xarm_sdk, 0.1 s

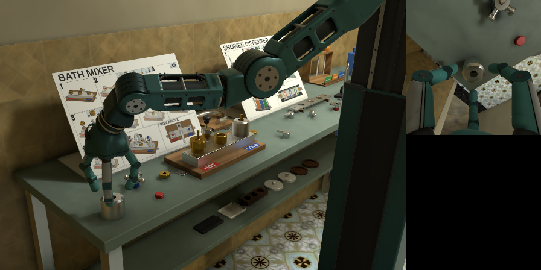R 576 -323 66, 0 0 -100, -37 93 0, 67, tips 0 -42 152, 36 21 153, -37 21 152. Base. Camera 1006 373 526, -67 -64 -38, -70 72 1
arm.set_servo_cartesian([576.1, -322.7, 65.8, -179.9, 0.0, -158.2])
arm.set_gripper_position(388)
arm.move_thumb(0.0, -42.1, 152.3)
arm.move_index(36.1, 20.8, 152.8)
arm.move_middle(-36.6, 21.1, 152.5)
base.move(0.0, 0.0, 0.0)

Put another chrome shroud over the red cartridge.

arm.set_servo_cartesian([575.9, -322.9, 61.7, -179.9, 0.0, -158.3])
arm.set_gripper_position(390)
arm.move_thumb(0.0, -42.4, 152.3)
arm.move_index(35.5, 20.3, 152.7)
arm.move_middle(-36.3, 20.8, 152.4)
base.move(-0.1, 0.0, 0.0)
